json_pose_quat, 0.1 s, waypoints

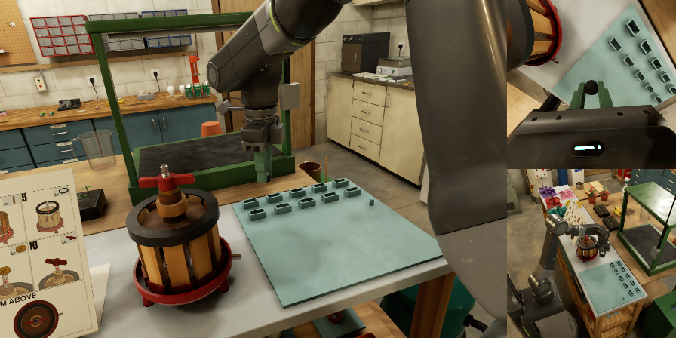R 568 93 187, 1 0 -100, 78 -62 1, 23. Base. Camera -14 273 471, 88 -24 -41, -29 -96 -7
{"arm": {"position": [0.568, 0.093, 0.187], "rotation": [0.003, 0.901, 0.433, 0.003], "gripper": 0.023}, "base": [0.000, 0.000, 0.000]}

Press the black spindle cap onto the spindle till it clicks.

{"arm": {"position": [0.561, 0.141, 0.223], "rotation": [0.000, 0.901, 0.434, 0.000], "gripper": 0.000}}
